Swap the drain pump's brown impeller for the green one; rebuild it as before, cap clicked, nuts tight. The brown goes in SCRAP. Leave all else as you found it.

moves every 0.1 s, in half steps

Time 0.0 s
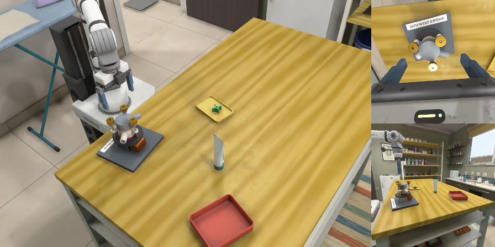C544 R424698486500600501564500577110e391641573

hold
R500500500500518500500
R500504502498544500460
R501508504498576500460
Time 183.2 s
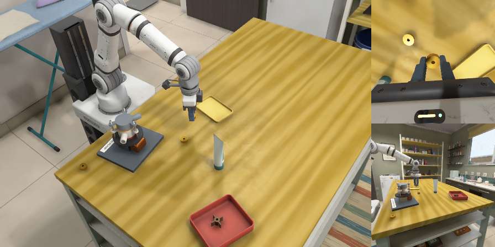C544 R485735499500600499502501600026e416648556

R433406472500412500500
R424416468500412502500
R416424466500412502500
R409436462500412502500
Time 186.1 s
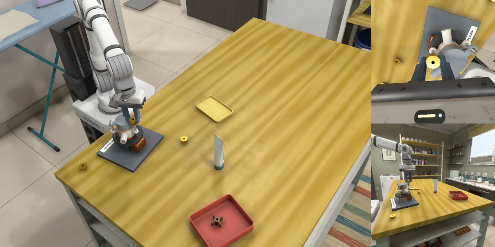C544 R435716476500600500405500531026e397643560

R500504500500632498500
R500504500500632498500
R500504500500632498500
R500504500500632498500
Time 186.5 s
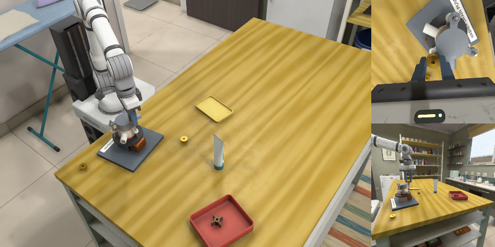C544 R435716476499600500465500594026e397643560

R500504500500632498500
R500504500499632498500
R500504502499632498500
R500504502500632498500
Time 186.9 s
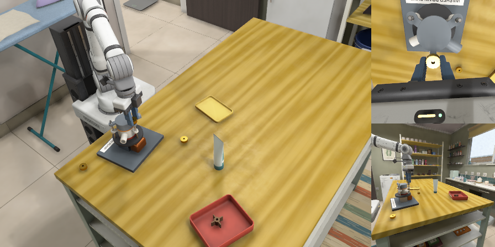C544 R435716476500600500551500586026e397643560

R500504502500632498500
R500504502500632498500
R500504502500632498500
R500504502500634498500
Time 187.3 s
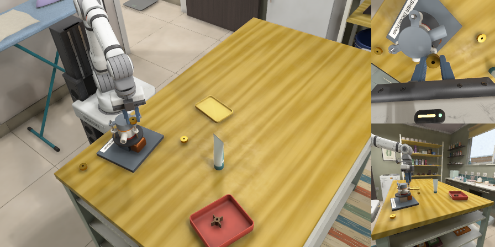C544 R435716476499600500599501513026e397643560

R500504502500634498500
R500504502500632498500
R500504502499632498500
R500504502499632498500
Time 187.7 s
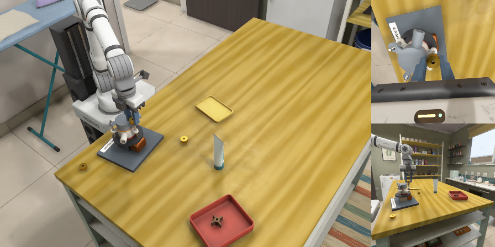C544 R435716476499600500572501430026e397643560

R500504502499632498500
R500504502499632498500
R500504500499632498500
R500502500499632498500
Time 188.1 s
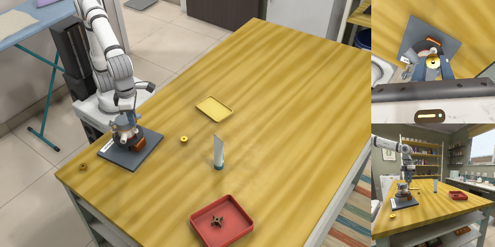C544 R435716476499600500490500401026e397643559

R500502500499632498500
R500502500499624498500
R500502500499582498500
R500502500498536500500
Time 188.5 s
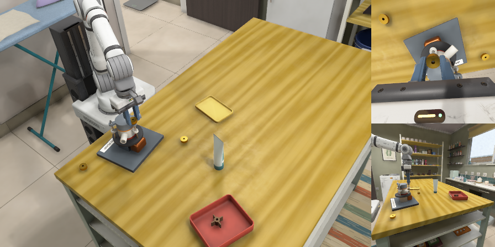C544 R435716476499600500423500436026e397643560

hold
hold
R500502500498500500511
hold
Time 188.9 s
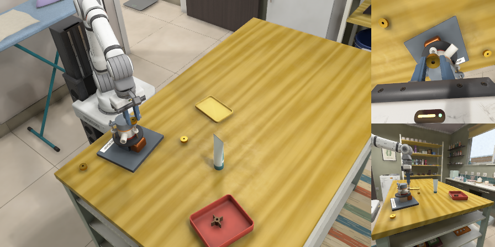C544 R435716476499600500421500439027e397643560

hold
hold
R500500500500492500500
R500498500500452500500
